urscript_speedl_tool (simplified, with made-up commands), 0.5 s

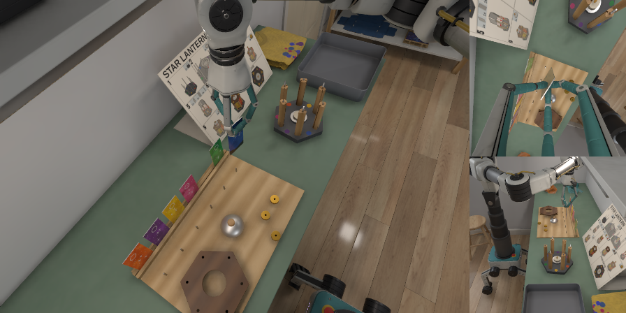R -39 475 371, -2 100 -1, 74 1 -67, 0, tips 0 -6 198, 4 3 199, -4 3 199. Base. Camera 706, -7 85 52, 100 8 0

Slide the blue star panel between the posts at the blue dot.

speedl(in_tool([0.256, 0.102, -0.004, 0.02, -0.04, 0.53]), a=5)
rq_move(192)
set_thumb([0.000, 0.000, 0.000])
set_index([0.000, 0.000, 0.000])
set_middle([0.000, 0.000, 0.000])
set_base([0.000, 0.000, 0.000])
